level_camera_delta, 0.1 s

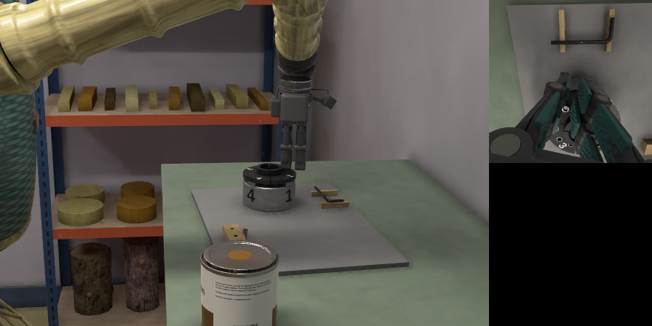R 110 420 1439, 0 100 0, -10 0 -99, 12. Base. Camera 517, 0 29 96, 100 -2 0

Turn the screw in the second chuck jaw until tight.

R500500507500463500499 B500500500
